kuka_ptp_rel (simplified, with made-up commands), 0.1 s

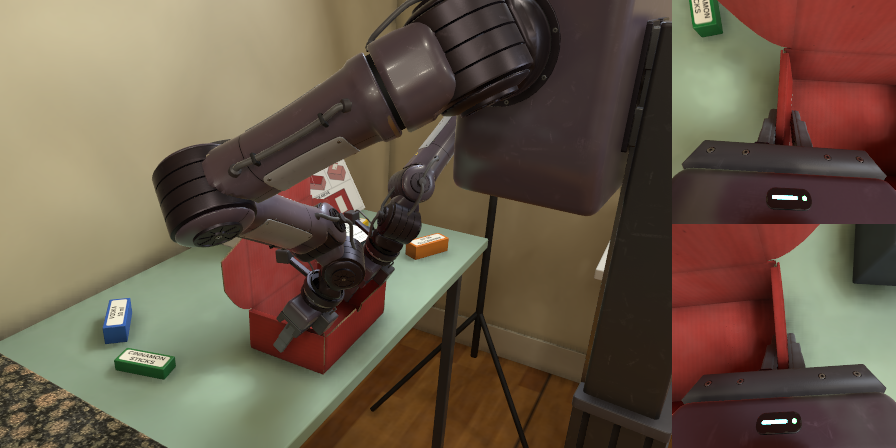R joints 64 38 -120 100 -18 -47 123, 439 -132 25, 49 5 -87, 10 -99 0, 9. L joints 56 31 -109 99 -38 -63 143, 417 94 38, 51 9 -86, 9 -99 -5, 19. Torso joints 848. Base. Camera -168 759 632, 54 -75 -39, -81 -59 1

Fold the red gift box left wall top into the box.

R: PTP_REL {A1 0.00, A2 0.01, A3 -0.03, A4 -0.02, A5 0.06, A6 0.04, A7 -0.03}
R: GRIP(4.3)
L: PTP_REL {A1 0.17, A2 0.17, A3 -0.30, A4 0.09, A5 0.74, A6 0.36, A7 -0.27}
L: GRIP(0.2)
